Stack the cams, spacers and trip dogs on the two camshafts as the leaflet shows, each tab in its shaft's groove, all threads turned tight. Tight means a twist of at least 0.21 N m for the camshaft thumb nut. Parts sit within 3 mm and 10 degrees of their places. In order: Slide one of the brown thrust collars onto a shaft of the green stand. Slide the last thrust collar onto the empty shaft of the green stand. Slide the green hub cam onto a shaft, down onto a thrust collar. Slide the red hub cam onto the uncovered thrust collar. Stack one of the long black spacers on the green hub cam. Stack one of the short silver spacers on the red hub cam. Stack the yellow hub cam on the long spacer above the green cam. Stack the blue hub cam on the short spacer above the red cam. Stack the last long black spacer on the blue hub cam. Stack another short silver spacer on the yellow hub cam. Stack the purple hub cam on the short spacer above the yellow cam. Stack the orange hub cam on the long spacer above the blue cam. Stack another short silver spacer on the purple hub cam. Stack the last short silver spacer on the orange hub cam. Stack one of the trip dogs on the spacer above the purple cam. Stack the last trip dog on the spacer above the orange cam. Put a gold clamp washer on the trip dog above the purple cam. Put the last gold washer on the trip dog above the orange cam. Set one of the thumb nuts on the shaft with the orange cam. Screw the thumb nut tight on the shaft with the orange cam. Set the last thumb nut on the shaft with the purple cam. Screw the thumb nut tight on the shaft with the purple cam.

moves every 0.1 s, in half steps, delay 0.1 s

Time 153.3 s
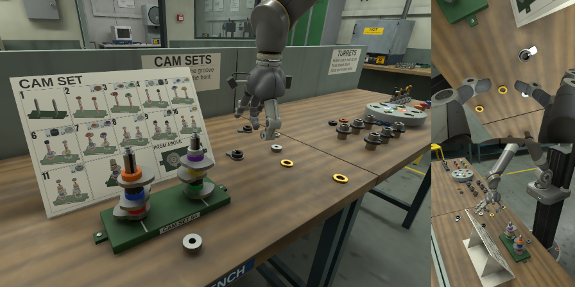C526 R536563406499600501482499598044t500465658i530623659m500532660r470625657e596434355

R555524603e512528555
R550524608i500503497e511536559
R546524609e512540561
R544524610e512544561
R544524608e511550559
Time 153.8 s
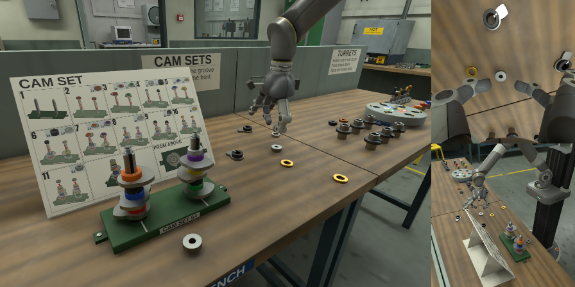C526 R550570435499600500482499598044t500465658i530622659m500532660r470625657e599444372

R542526602e510552555
R538528593e509552552
R526528567e505544540
R516526541
R505516517
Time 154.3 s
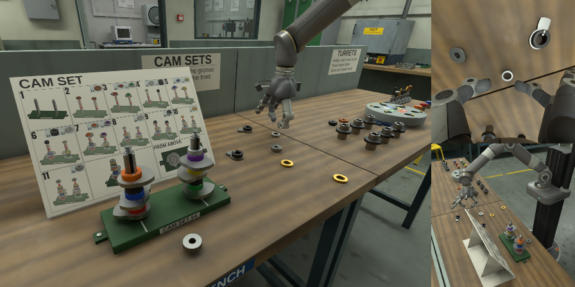C526 R560577459500600500482500598044t500465658i530622659m500532660r470625657e601458385

R501504504
hold
hold
R499514498
R499530498
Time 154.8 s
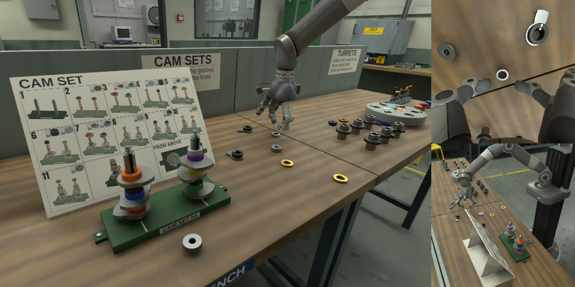C526 R560580460499600501482499598044t500465658i530622659m500532660r470625657e601458386

R500536500
R500534500
R500522500
R500512500
R500504500
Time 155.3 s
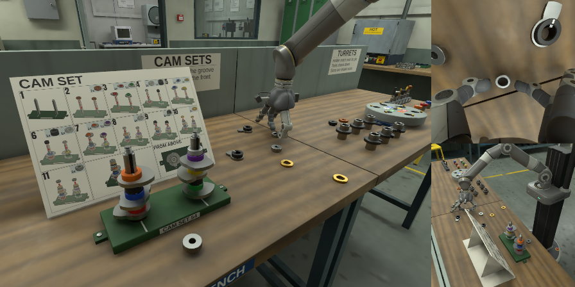C526 R560587460499600501482499598044t500465658i530622659m500532660r470625657e600462388

hold
hold
Rt500506500i500502498m500496500
R500500500m500495500
Rt500506500m500495500
Rt500504500i500503497m500495500
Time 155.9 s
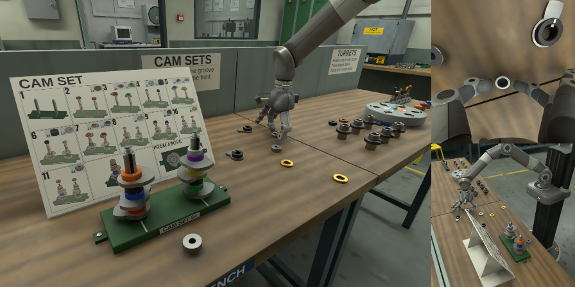C526 R560587460499600501482499598035t500470658i530621660m500529660r470625657e600462388

Rt500503500m500495500
Rm500495500
Rt500503500m500495500
Rt500503500m500495500
Rt500504500m500495500
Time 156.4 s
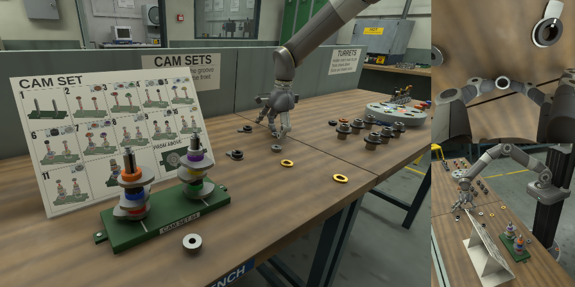C526 R560587460499600501482499598024t500474658i530621660m500521660r470625657e600462388

Rt500500499m500498499
Rt500502498i500502498m500496498r500497503
Rt500503497i500497502m500493496r500493506
Ri500494505
Rt500505498i500493505m500492497r500492506
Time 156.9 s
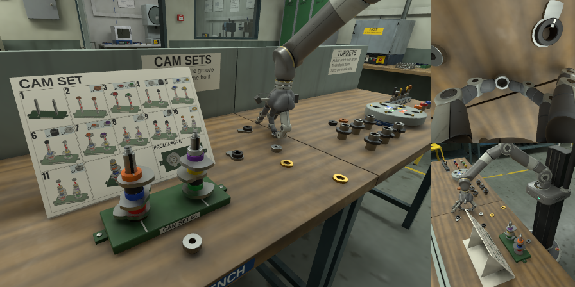C526 R560587460499600501482499598023t500474658i530615665m500520660r470619662e600462388

Ri500495503r500492506
Ri500496503r500492506
Ri500493504r500492505
R499498498r500492505
R496484495i500496502r500492505
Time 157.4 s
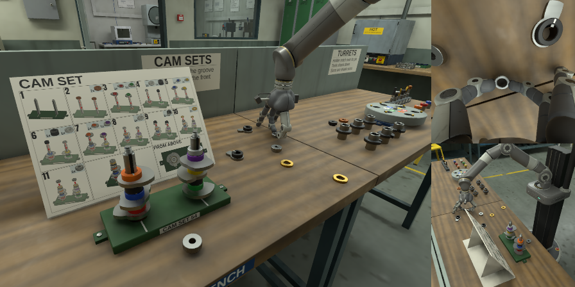C526 R560587460499600501482499598023t500474658i530606671m500520661r470607670e600462388

R490468486i500495503r500492505
R477452463i500494503r500494503
R461440438
R449436419
R443440410i500497501r500497501
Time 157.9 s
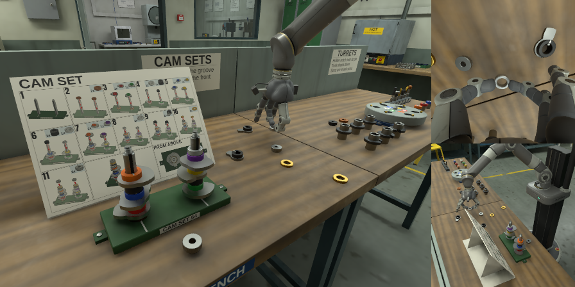C526 R552574448499600502482498598023t500474658i530599675m500520661r470599675e598450377

R440444409
R440446407i500497501r500496501e490454443
R441446405e492458444
R442444407e491462442
R440444407
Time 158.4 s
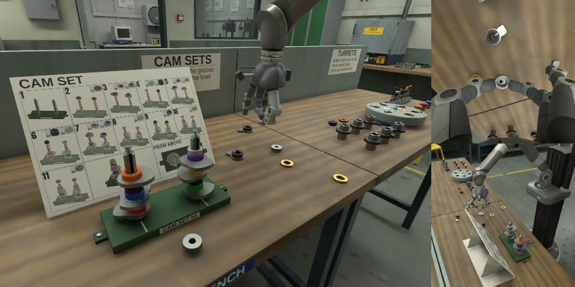C526 R536558422499600502482498598023t500474658i530595676m500520661r470594676e595437360

R440446407
R442446407
R442444407
R442446407
R440446407
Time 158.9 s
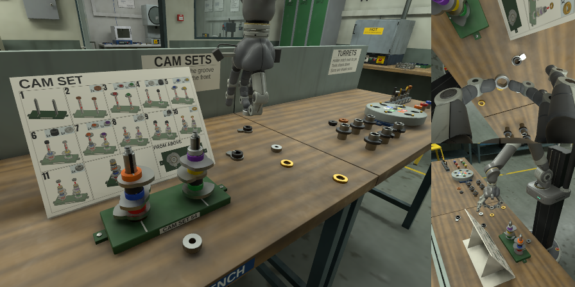C526 R520543395499600502482498598023t500474658i530595676m500520661r470594676e593429344

R438448408
R434450409
R428456410
R419464415
R412474419
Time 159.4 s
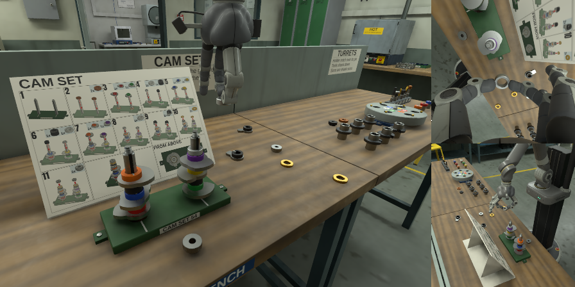C526 R500530370500600502482498598023t500474658i530595676m500520661r470594676e588428336

R405484425e445526510
R401492431e433534513
R398498434e425540507
R401504437e421544502
R409508443
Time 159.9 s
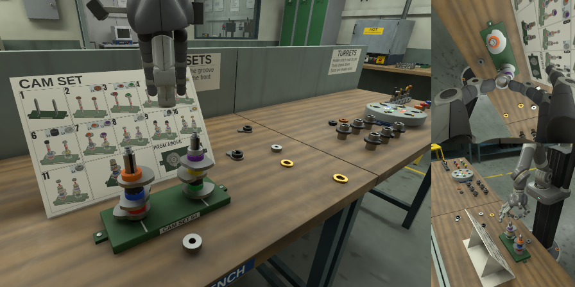C526 R473528350500600501482499598023t500474658i530595676m500520661r470594676e569438338

R432512459
R457514475
R480510489
hold
hold
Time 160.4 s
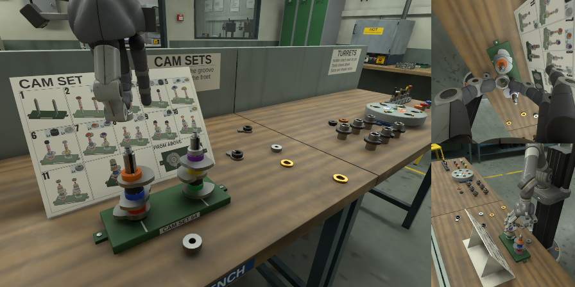C526 R462531344500600501482499598023t500474658i530595676m500520661r470594676e559444337

hold
R500522500498500499500
R500542500495500497500
R501550502495500497500
R501546502
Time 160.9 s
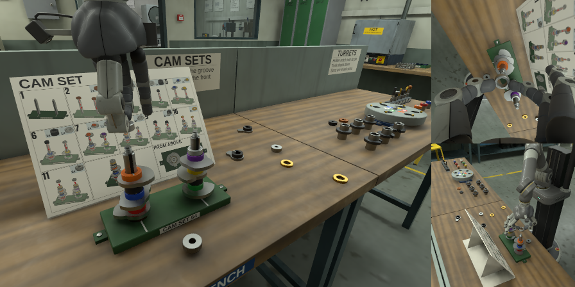C526 R462538344501600499482501598023t500474658i530595676m500520661r470594676e557447338

R502534499
R502524499
R500518500
R501516502
R500514500
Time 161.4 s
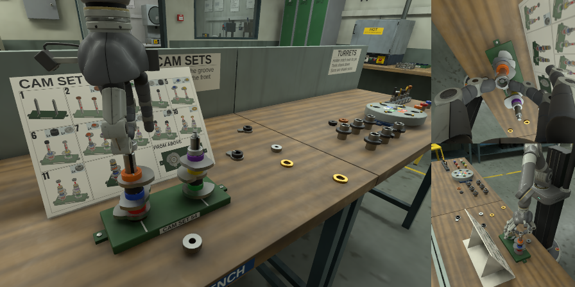C526 R462545344501600499482502598023t500474658i530595676m500520661r470594676e556448339

R500514500
R502518499
R502520499
R500524500
R500528500502500501500t500505498m500492496
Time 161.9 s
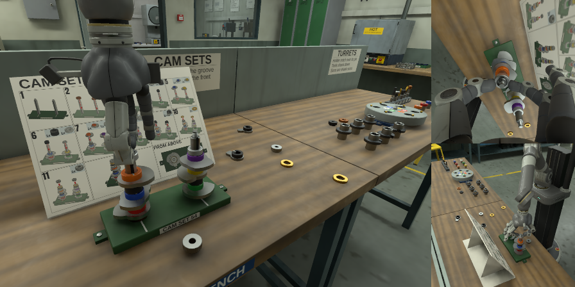C526 R462551344501600499482502598022t500474658i530595676m500520660r470594676e555450340

R500526500
R500518500
R500512500
R500506500
R500502500
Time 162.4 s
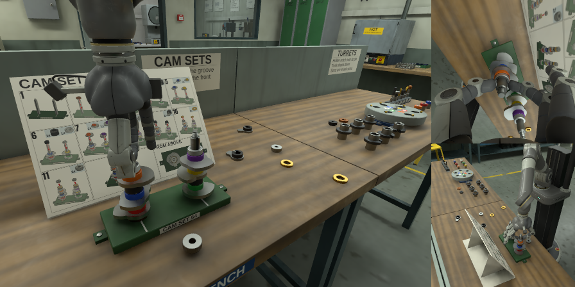C526 R462556344501600500482500598022t500474659i530595676m500520660r470594676e554451340

hold
hold
R500502500t500503499m500496498
Rt500500501m500499500
Rt500498500m500502500
R500500500t500497500m500503500
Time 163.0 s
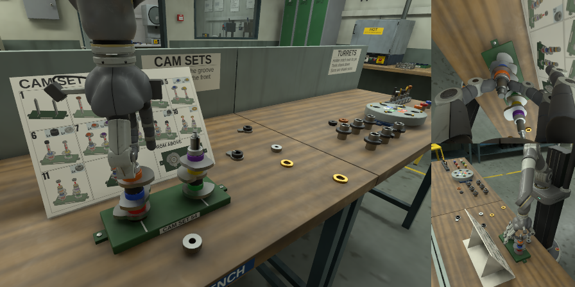C526 R462556344501600500482500598023t500474659i530595676m500520660r470594676e554451340

R500498500t500495500m500505500
R500492500t500491500i500511494m500511500r500512495
R502474501t500493500i500517491m500510500r500520489
R508454506i500517490
R527436521t500499499i500515490r500516489e537468504
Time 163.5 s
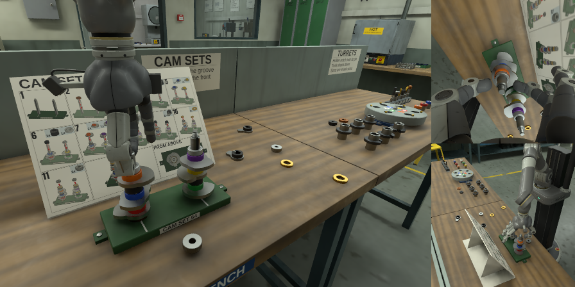C526 R464549345501600500482500598043t500465658i530612667m500532660r470612666e556448340

R551432539500496500500i500513490r500512492e555456509
R576448559500494500500i500510492r500509493e570452511
R594470573500494500500i500506495r500505496e579454513
R603488581500492500500r500503497
R603496583499490498500i500502499
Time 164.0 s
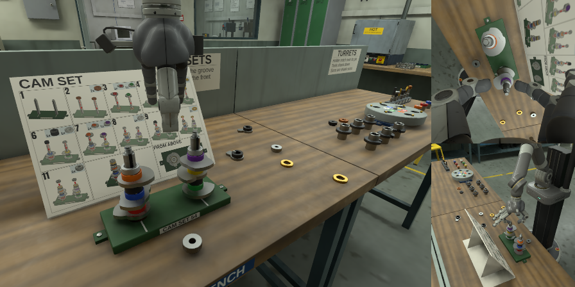C526 R484539361499600500476499597044t500465658i530624658m500532660r470625657e575436342

R603500583501490498500
R599504584502490499500
R593512590500490500500r500503497
R580520597499492498500r500503497
R562528599499492498500r500503497
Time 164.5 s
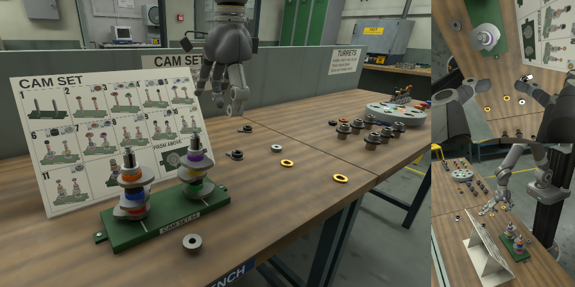C526 R510541386499600501467499594044t500465658i530625657m500532660r470619662e590430345

R543534592502492499500r500503497
R526536576502494499500r500506495
R516538564502496499500e495524547
R510558564502494499500r500505496
R513584567502494499500r500503497
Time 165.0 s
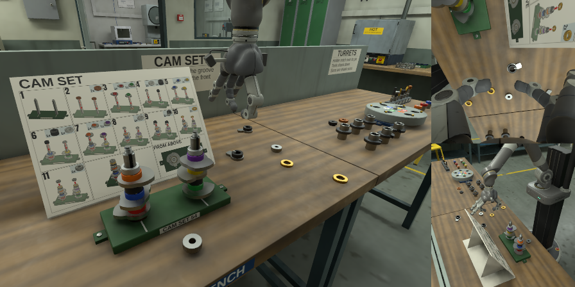C526 R518553407500600501461499592044t500465658i530625657m500532660r470623658e590437358

R509604554500494500500
R506608534501494502500
R502588514
R501562504
R499530498
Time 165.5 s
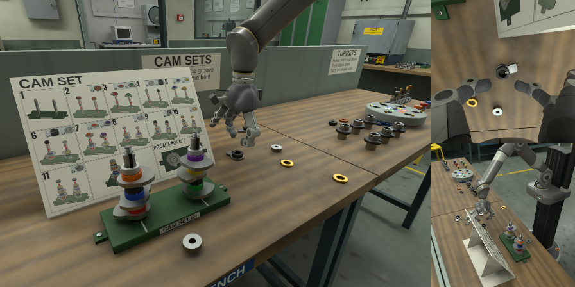C526 R519578416499600500457499590044t500465658i530625657m500532660r470625657e584448370

R499508498
hold
hold
R500516500
R500530500
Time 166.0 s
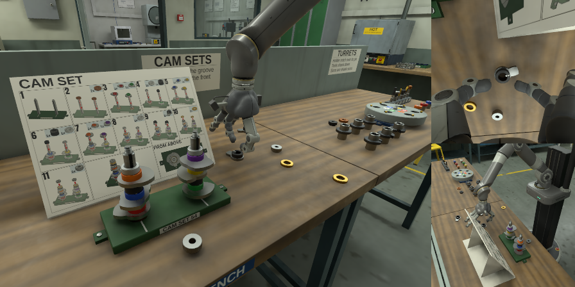C526 R519580416499600501457499590044t500465658i530625657m500532660r470625657e583449371

R500536500
R500532500
R500522500
R500512500
R500504500
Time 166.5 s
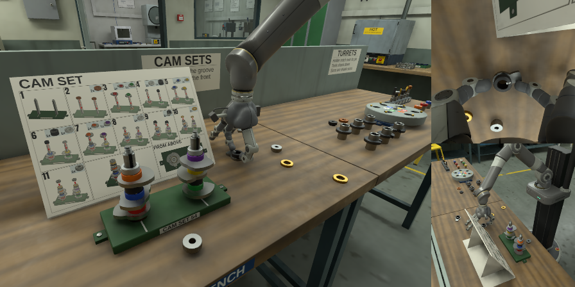C526 R519587416499600501457499591043t500465658i530625657m500532660r470625657e581453373

hold
hold
Rt500506500m500496500
Rm500495500
Rt500506500m500495500
Rm500495500
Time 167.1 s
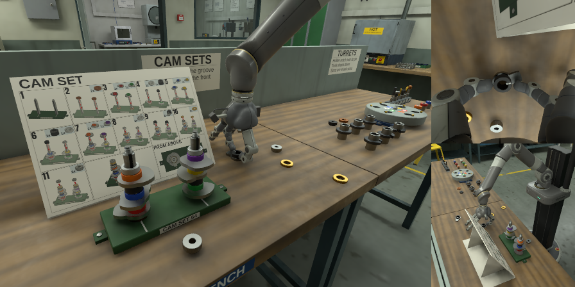C526 R519587416499600501457499590035t500470658i530625657m500529660r470625657e581453373

Rt500498500m500495500
Rm500495500
Rt500503498i500498502m500493497r500497502
Rt500510496i500494505m500486493r500493506
Rt500515494i500492506m500481489r500493506
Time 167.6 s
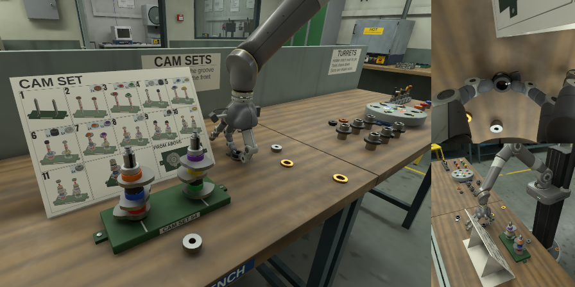C526 R519588416499600501457499590029t500471657i530621660m500523659r470620660e581453373

Ri500492506r500492506
Rt500515494i500492506m500479490r500492506
Ri500492505r500492506
Rt500514494i500492505r500492505
R500498500i500492505m500478489r500492505
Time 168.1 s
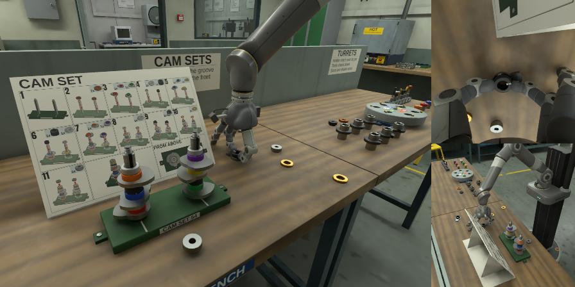C526 R519588416499600501457499590028t500473657i530609668m500524659r470610669e581453373

R500486500i500492505r500492505
R500468500i500492505r500492505
R500442500i500491504r500492504
R500418500e526466476
R500394500i500495502r500496501e530458468
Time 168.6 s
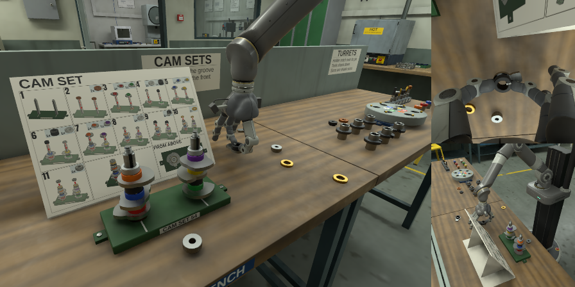C526 R519576416499600501457498590028t500473657i530597675m500524659r470598675e585447369

R502380499r500497501e530456460
R499376490e526456453
R498382478499498498500e523458452
R497400461499490498500
R499424448499480498500
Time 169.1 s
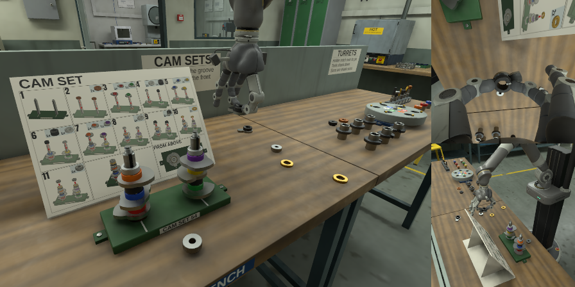C526 R519544411499600502454498589028t500473657i530595676m500524659r470595676e592435356

R498452444500464500500
R498476449500448500500
R497490459498450499500
R497494470498458499500
R498496471499456498500
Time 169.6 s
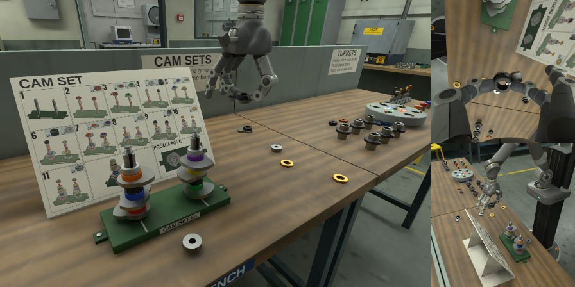C526 R518537398499600501423498563028t500473657i530595676m500524659r470595676e596430349

R497496468500448500500
R493494462498436501500
R490494459498426501500
R488496460500422500500
R486496458500422500500
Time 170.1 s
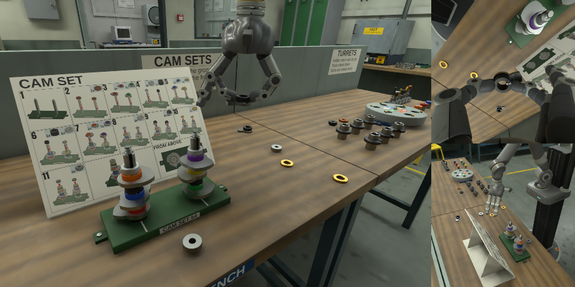C526 R516536388498600500400498505028t500473657i530595676m500524659r470595676e598428346

R483494461500420500500e504504507
R479494464500420500500e502506514
R476496467500420500500
R473494466500420500500
R472494467498422501500
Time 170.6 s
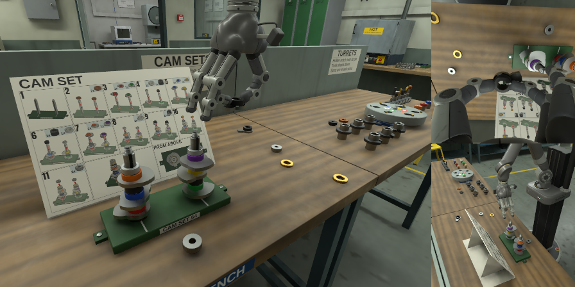C526 R510535378499600499426499433028t500473657i530595676m500524659r470595676e598430349

R473496472498428501500
R475496478500440500500
R476496482500450500500
R478496483500456500500
R478498483500456500500
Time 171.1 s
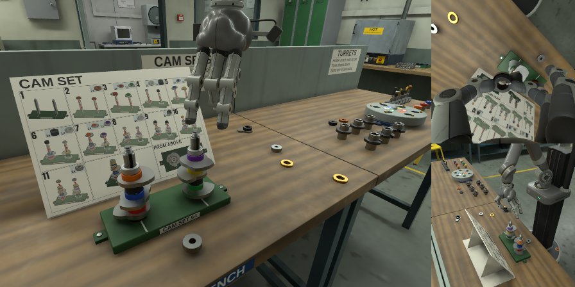C526 R503534371500600498474498404028t500473657i530595676m500524659r470595676e595433353

R469498480501448502500
R461498472501440502500
R456504469500446500500
R456512469500458500500
R469522478500478500500
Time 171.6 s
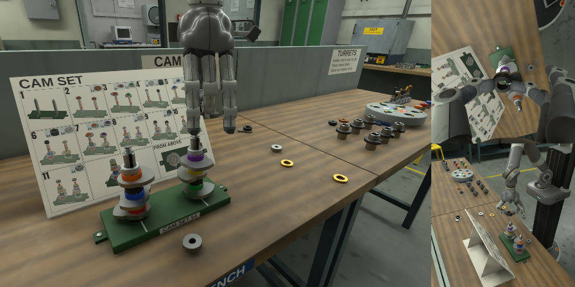C526 R493536364500600498523498403028t500473657i530595676m500524659r470595676e587438358

R483526486
R494516495
hold
R500498500
hold
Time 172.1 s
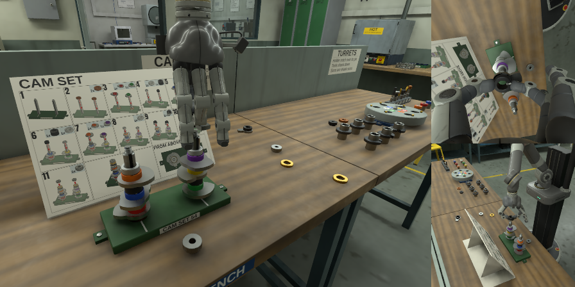C526 R490539362500600498525498403028t500473657i530595676m500524659r470595676e584440359

R500500500500498500500
R501506502502498499500
R501514502504500499500
R500520500e496508507
R499520498
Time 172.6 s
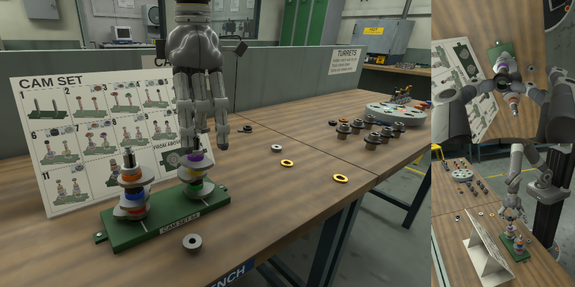C526 R490542362501600500526500403028t500473657i530595676m500524659r470595676e583441360

R502516499
R502514499
R500514500
R500514500
R500516500
